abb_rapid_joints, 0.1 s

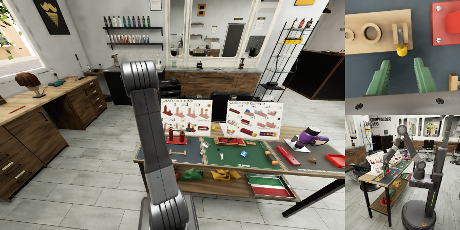R joints -16 38 104 -9 28 33, 518 51 911, 18 -3 -98, -16 -99 0, 34. Torso joints 492. Base. Camera -80 -6 1551, 82 -7 -57, -8 -100 0
MoveAbsJ [-16.5,38.4,104.1,-9.2,28.3,33.3], vmax, fine, tool0;
g_MoveTo 34.4;
Set_torso [492.0];
Set_base [0.0,0.0,0.0];

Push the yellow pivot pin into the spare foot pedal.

MoveAbsJ [-16.3,39.1,104.0,-9.4,27.7,33.4], vmax, fine, tool0;
